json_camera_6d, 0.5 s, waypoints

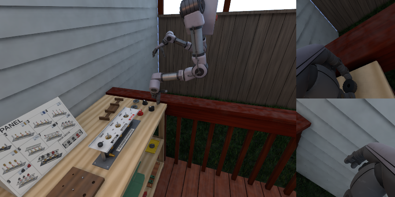R 111 -435 1578, 5 87 49, -93 -14 33, 96, tips 15 -12 123, 26 105 124, 5 106 125, -16 106 122, -40 102 103. L 81 30 1268, 4 87 49, -13 49 -86, 10, tips 13 -28 124, 22 -62 125, 5 -44 70, -11 -40 62, -27 -38 56. Base. Camera 686, -4 -87 -49
{"right": {"position": [0.111, -0.435, 1.578], "rotation": [-0.359, 0.471, -0.806, -0.932, -0.137, 0.335], "gripper": 0.096, "thumb": [0.015, -0.012, 0.123], "index": [0.026, 0.105, 0.124], "middle": [0.005, 0.106, 0.125], "ring": [-0.016, 0.106, 0.122], "little": [-0.040, 0.102, 0.103]}, "left": {"position": [0.081, 0.030, 1.268], "rotation": [0.991, 0.027, -0.131, -0.127, 0.493, -0.861], "gripper": 0.010, "thumb": [0.013, -0.028, 0.124], "index": [0.022, -0.062, 0.125], "middle": [0.005, -0.044, 0.070], "ring": [-0.011, -0.040, 0.062], "little": [-0.027, -0.038, 0.056]}, "base": [0.000, 0.000, 0.000]}

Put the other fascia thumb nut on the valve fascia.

{"right": {"position": [0.111, -0.435, 1.578], "rotation": [-0.359, 0.471, -0.806, -0.932, -0.137, 0.335], "gripper": 0.096, "thumb": [0.015, -0.012, 0.123], "index": [0.026, 0.105, 0.124], "middle": [0.005, 0.106, 0.125], "ring": [-0.016, 0.106, 0.122], "little": [-0.040, 0.102, 0.103]}, "left": {"position": [0.049, 0.022, 1.219], "rotation": [0.897, -0.251, 0.365, 0.440, 0.423, -0.792], "gripper": 0.000, "thumb": [0.016, -0.039, 0.121], "index": [0.021, -0.052, 0.122], "middle": [0.005, -0.044, 0.065], "ring": [-0.011, -0.041, 0.057], "little": [-0.027, -0.039, 0.053]}, "base": [0.000, 0.000, 0.000]}
